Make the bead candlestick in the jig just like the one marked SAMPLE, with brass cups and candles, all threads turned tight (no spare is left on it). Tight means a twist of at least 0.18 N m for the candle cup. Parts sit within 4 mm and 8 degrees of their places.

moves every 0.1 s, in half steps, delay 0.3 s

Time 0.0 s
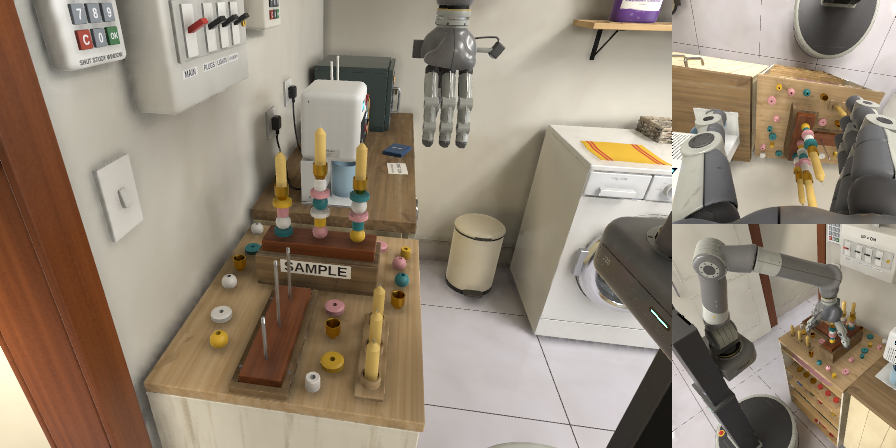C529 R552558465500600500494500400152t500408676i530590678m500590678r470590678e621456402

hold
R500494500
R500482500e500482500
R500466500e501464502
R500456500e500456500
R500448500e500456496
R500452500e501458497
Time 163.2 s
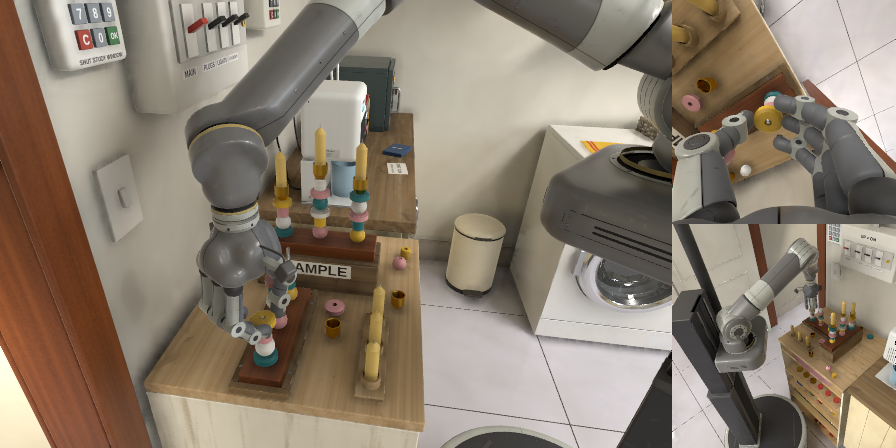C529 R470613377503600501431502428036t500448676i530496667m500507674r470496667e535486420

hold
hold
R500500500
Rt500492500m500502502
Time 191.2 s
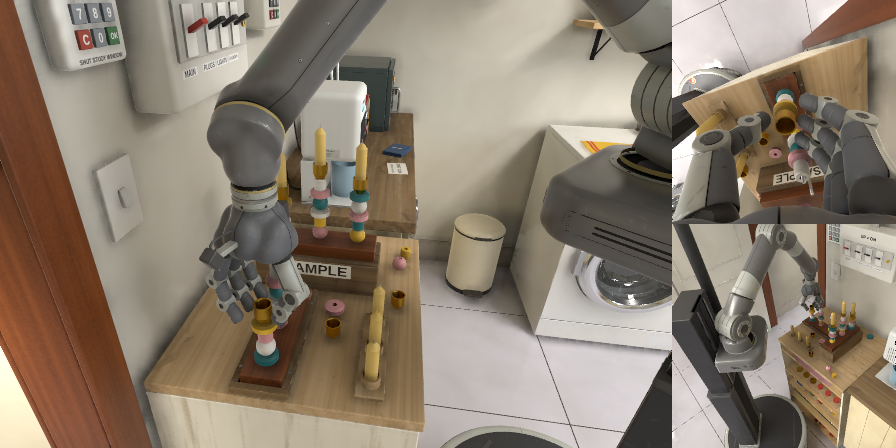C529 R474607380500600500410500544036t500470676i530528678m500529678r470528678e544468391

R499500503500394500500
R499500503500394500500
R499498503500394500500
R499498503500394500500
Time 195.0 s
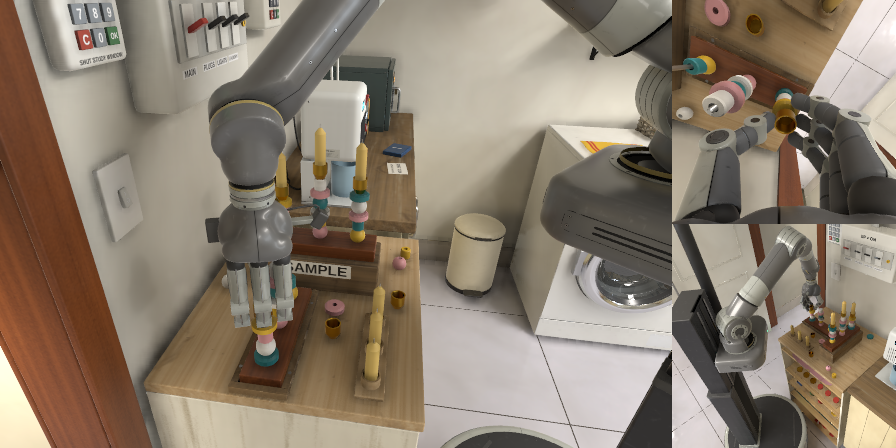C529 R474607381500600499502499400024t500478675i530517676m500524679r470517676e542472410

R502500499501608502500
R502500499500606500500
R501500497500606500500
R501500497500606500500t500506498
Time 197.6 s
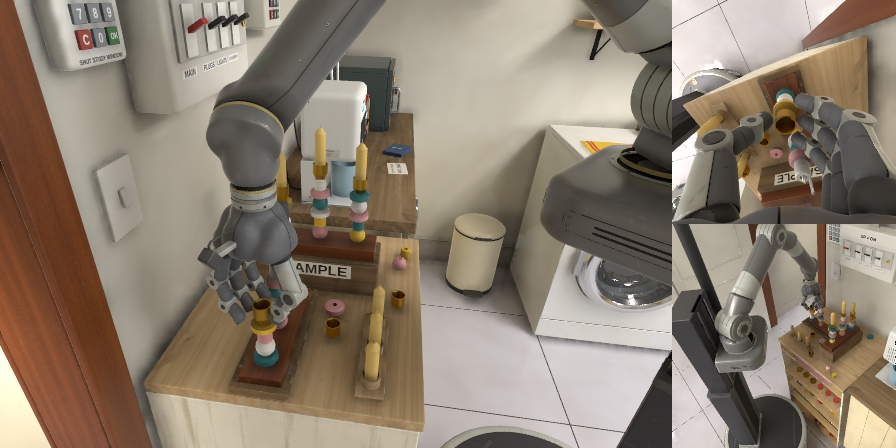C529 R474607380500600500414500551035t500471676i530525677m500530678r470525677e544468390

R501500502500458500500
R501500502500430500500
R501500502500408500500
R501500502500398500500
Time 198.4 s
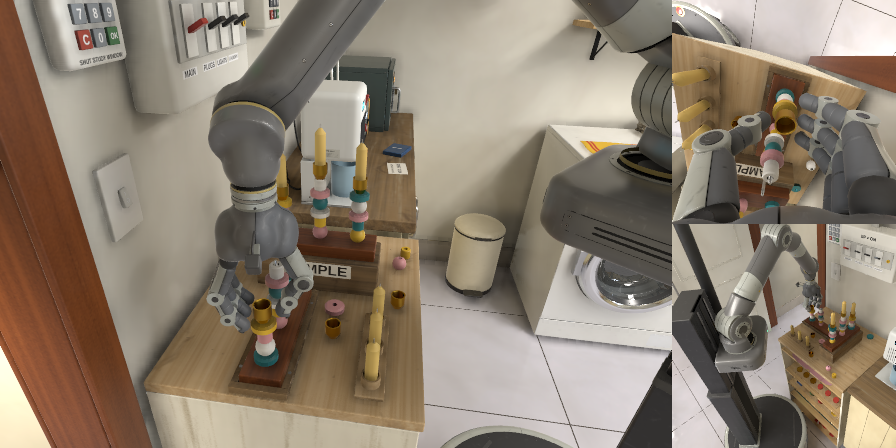C529 R474607380500600500407500463036t500470676i530528678m500529678r470528678e543469399

R498500501500394500500
R500500500500394500500
R500500500500394500500
R497500499500394500500
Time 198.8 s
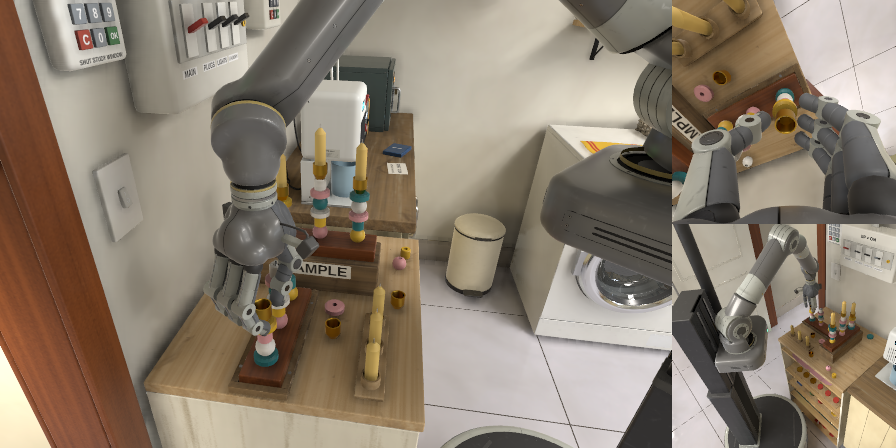C529 R474607381500600500465500406036t500470676i530528678m500529678r470528678e542471408

R497500499500396500500
R497500499500398500500
R500500500500400500500
R500500500500404500500
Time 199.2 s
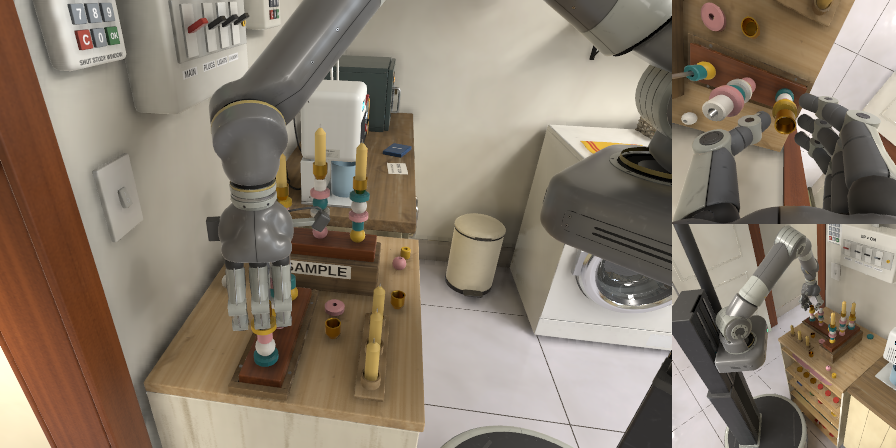C529 R474607381500600500536500407036t500470676i530528678m500529678r470528678e541474415

R499500498500416500500
R499500498500436500500
R502500499500466500500
hold
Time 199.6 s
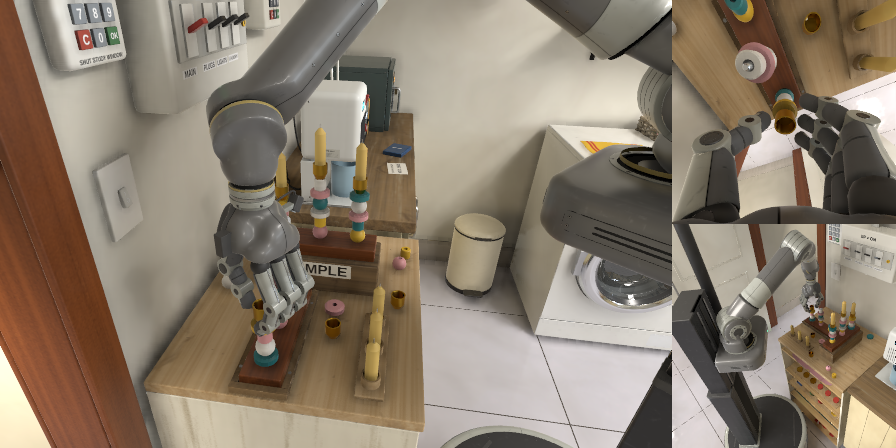C529 R473607381500600500590500457036t500470676i530528678m500529678r470528678e541477421

R500500500500500500500
hold
Rt500504500i500496500m500495500r500496500
hold
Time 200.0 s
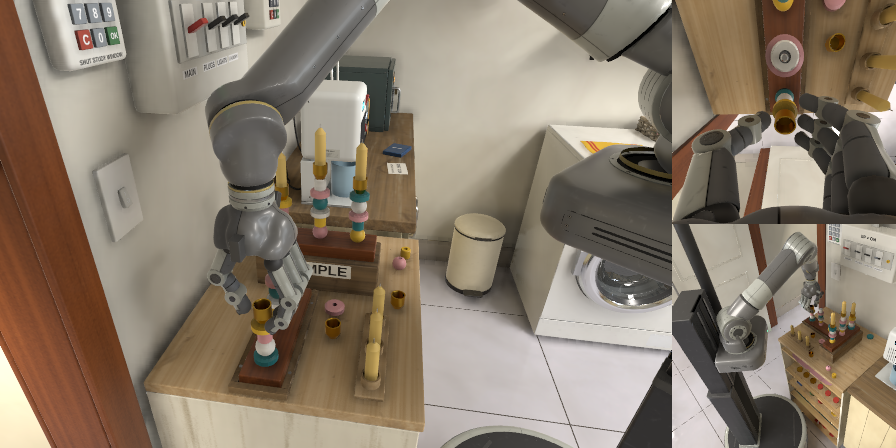C529 R473607381500600500598500478036t500470676i530528678m500529678r470528678e541478422

Rt500504500m500495500
Rt500504500i500496500m500499500r500496500
Rt500504501i500496501r500496501
Rt500501499i500501500m500498499r500501500
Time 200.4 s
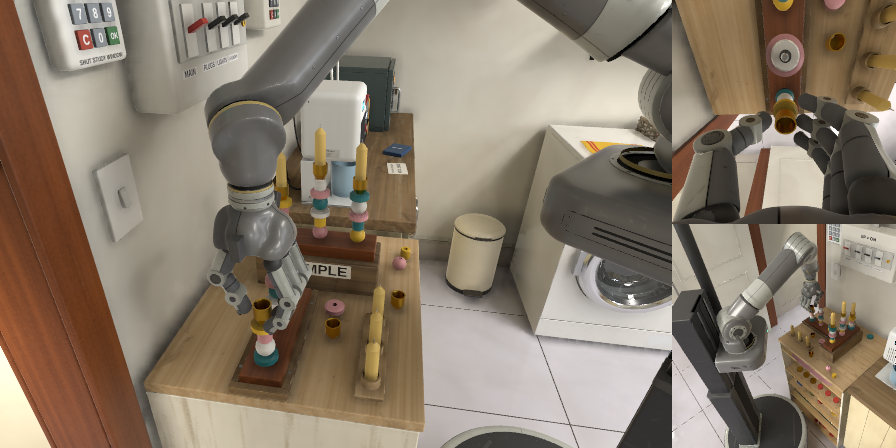C529 R473607380500600500598500478030t500473676i530525678m500526678r470525678e540478422

Rt500503499i500501500m500497499r500500499
Rt500506498i500499499m500494499r500499499
R500498500500508500500t500507498i500497499r500497499
R500498500500536500500t500508498i500496499m500493499r500496500
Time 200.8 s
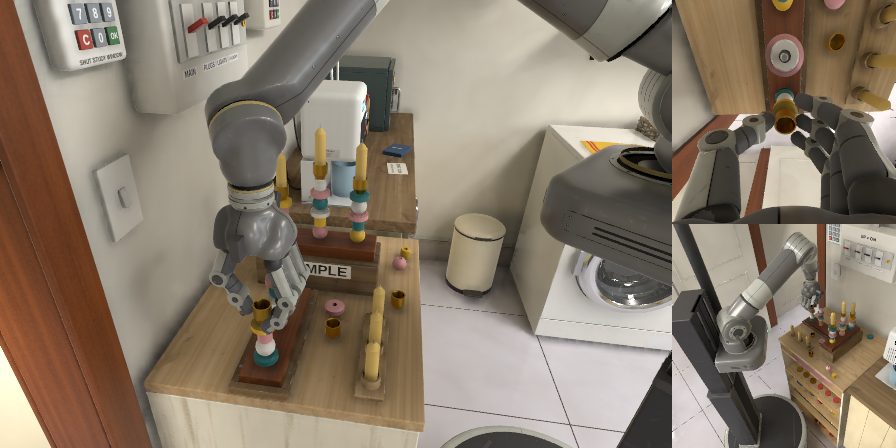C529 R473607380500600500598500478027t500476675i530523678m500525678r470523677e541478422

R500500500500564500500i500496499m500492498
R503500501500586500500
R503498501500598500500t500507498m500490498r500498500
R503500501500600500500i500498500
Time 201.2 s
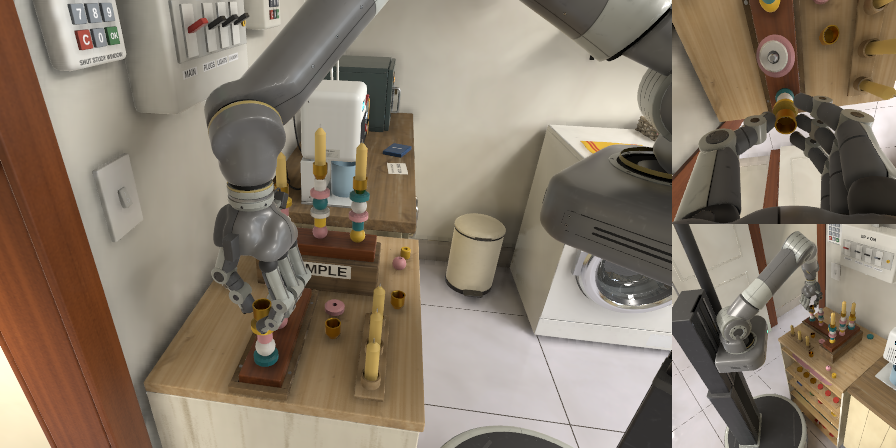C529 R473607381500600500588500453025t500478675i530520677m500526679r470519677e541477420

R503500501500602500500
R502500499500604500500t500508497r500499499
R502500499502606499500
R502500499502606499500t500507498
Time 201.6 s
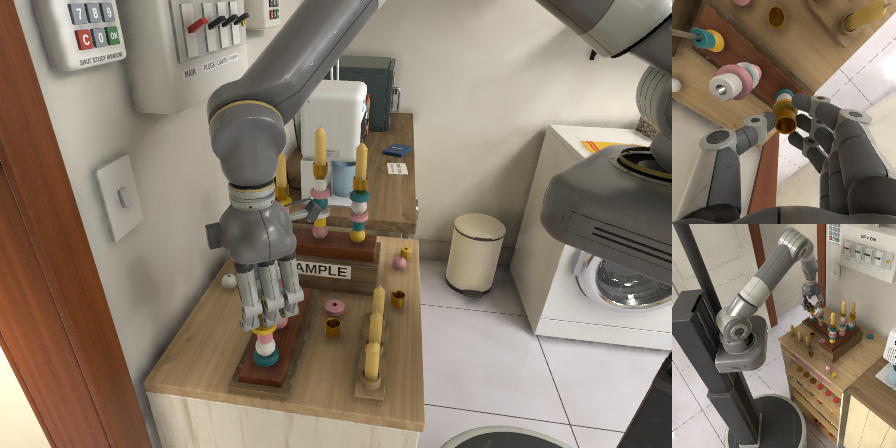C529 R474607381500600500520500402024t500478675i530517677m500525679r470518677e541473414

R502500499500606500500
R502500499500608500500
R502500499500606500500r500500501
R502500499500606500500
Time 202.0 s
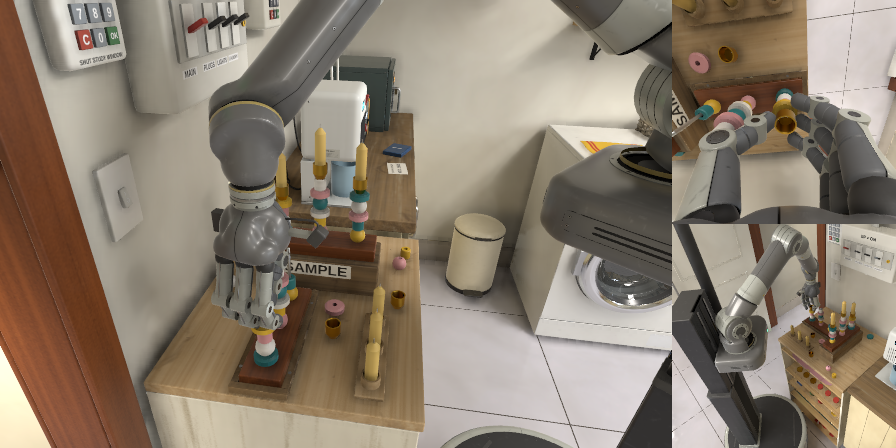C529 R474607381500600500450500413024t500477675i530517677m500525679r470517676e542471406

R501500497502608499500t500506498i500501500
R499500498502606499500m500492497r500501500
R499500498501604502500t500505499m500492498
R500500500501590502500t500504499i500501501m500493498
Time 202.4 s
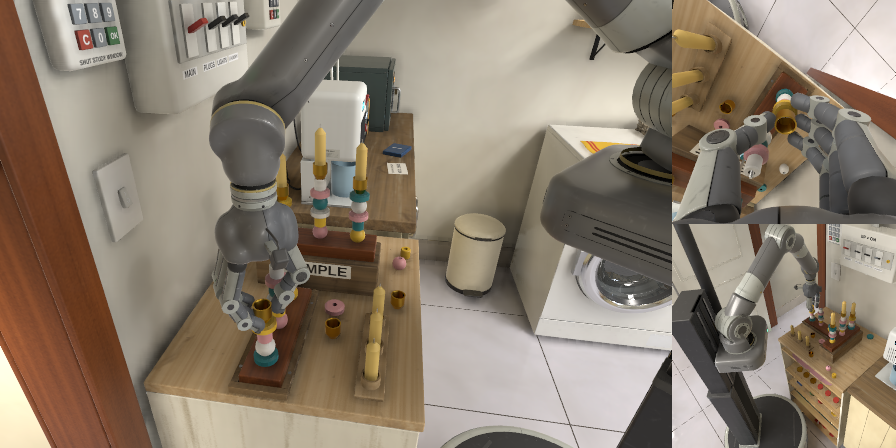C529 R474607380500600500402500479024t500477675i530517677m500525679r470517677e543469398

R500500500500570500500t500505498m500492498
R500500500500540500500
hold
hold
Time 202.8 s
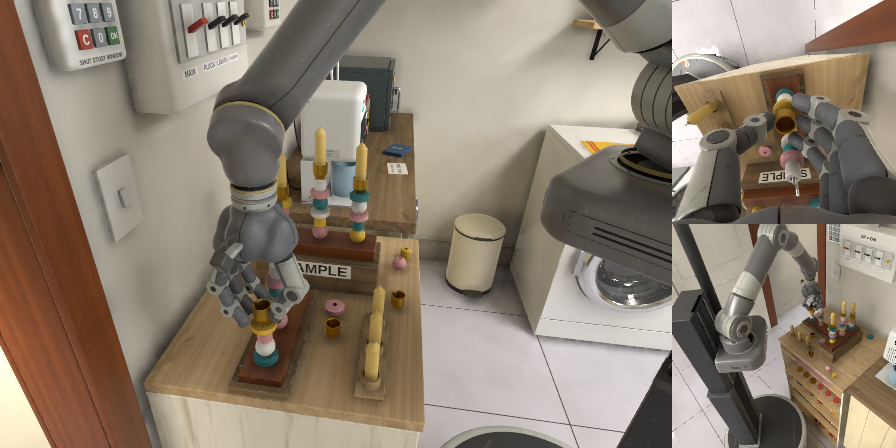C529 R474607380500600500413500549025t500477676i530519677m500525679r470518677e543468391

Rt500504499m500494499
R500500500500500500500t500501500m500498500
Rt500499500i500501500m500501500r500501500
Rt500498500i500503500m500502500r500502500
Rt500497500i500504500m500503500r500504500
